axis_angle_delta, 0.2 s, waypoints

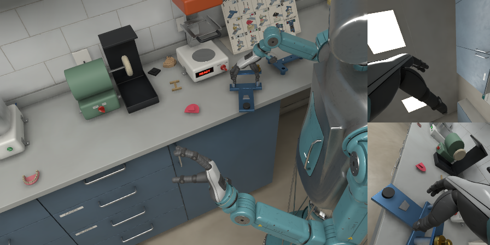R 321 -441 1000, 0 0 -100, 100 2 0, 84, tips 15 -3 124, 23 96 126, 7 96 126. L 499 217 1243, 97 -6 22, 23 9 -97, 96, tips 15 12 123, 21 -106 124, 4 -106 125. Base. Camera 328 694 1899, 19 -68 -71, -98 -13 -14

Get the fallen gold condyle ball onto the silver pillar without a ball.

right position: 0.0 0.0 -0.7; rotation: -0.44 0.13 0.89 0.1; gripper: 8.4; thumb: 0.0 0.0 0.0; index: 0.0 0.0 0.0; middle: 0.0 0.0 0.0
left position: 0.0 0.0 -0.6
base: 0.0 0.0 0.0
